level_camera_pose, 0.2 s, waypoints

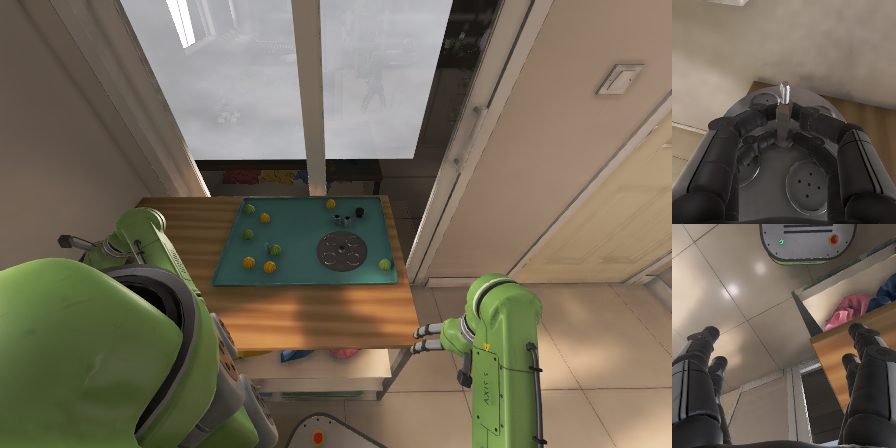R 253 607 174, 0 100 0, -91 0 42, 126, tips 18 -74 147, 18 74 147, -18 74 147, -18 -74 147. L -633 540 331, -80 56 -21, -25 0 97, 0, tips 18 8 142, 18 -4 141, -18 -17 146, -18 16 146. Base. Head 25 46. Camera 667, 0 72 70, 100 0 0
R563652294500600500409500542126t500500500i500500500m500500500r500500500 L342635333420556479475500597000t500500500i500500500m500500500r500500500 B500500500 E500500

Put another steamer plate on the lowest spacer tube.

L342640333419556480476500597000t500492497i500510495m500526488r500475488 E499500
